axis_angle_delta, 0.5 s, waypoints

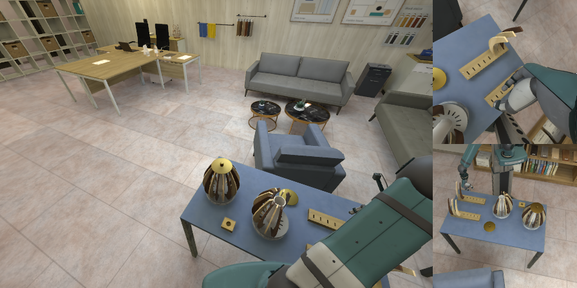R 318 -444 1123, 19 57 -80, -26 -75 -60, 17, tips 15 25 124, 15 69 126, 6 43 74. Base. Camera 24 168 1820, 75 -4 -66, -6 -100 0

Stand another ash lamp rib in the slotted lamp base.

position: -0.2 -7.2 0.0; rotation: -0.01 0.00 -1.00 52.3; gripper: 1.6; thumb: 0.0 0.0 0.0; index: 0.0 -0.1 0.0; middle: 0.0 0.0 0.0
